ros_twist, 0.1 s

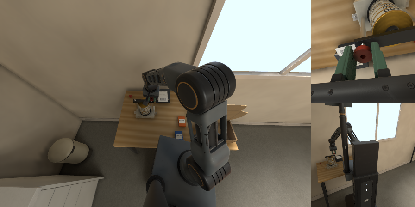R 390 298 214, 0 0 -100, -13 99 0, 29. Base. Head 13 58. Camera 7 182 782, 52 12 -85, 23 -97 0

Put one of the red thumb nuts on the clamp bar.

twist: {linear: {x: -0.001, y: 0.002, z: -0.013}, angular: {x: -0.01, y: 0.05, z: -0.79}}
gripper: {position: 0.020}
cmd_vel: {linear: {x: 0.000, y: 0.000}, angular: {z: 0.00}}
head: {pan: 0.00, tilt: 0.00}
